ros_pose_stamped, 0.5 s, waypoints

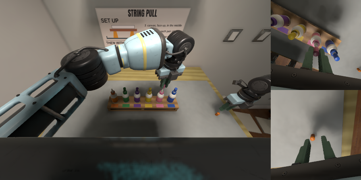R 379 -521 934, 0 1 -100, 10 -100 -1, 28. L 447 -149 1061, 1 0 -100, 26 -97 0, 14. Base. Head 0 50. Camera 127 0 1407, 64 0 -77, 0 -100 0
right_pose: {position: {x: 0.3794, y: -0.5214, z: 0.9343}, orientation: {x: -0.999, y: -0.049, z: -0.002, w: 0.005}}
right_gripper: {position: 0.0280}
left_pose: {position: {x: 0.4473, y: -0.1494, z: 1.0609}, orientation: {x: 0.992, y: 0.129, z: 0.003, w: 0.001}}
left_gripper: {position: 0.0138}
base: {forward: 0.0000, left: 0.0000, turn_left: 0.000}
head: {pan: 0.001, tilt: 0.879}

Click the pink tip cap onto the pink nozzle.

right_pose: {position: {x: 0.3802, y: -0.5213, z: 0.9343}, orientation: {x: -0.999, y: -0.049, z: 0.006, w: 0.002}}
left_pose: {position: {x: 0.4458, y: -0.1494, z: 1.0323}, orientation: {x: 0.992, y: 0.127, z: 0.004, w: -0.001}}
left_gripper: {position: 0.0000}
base: {forward: 0.0008, left: -0.0008, turn_left: 0.000}
head: {pan: -0.010, tilt: 0.876}
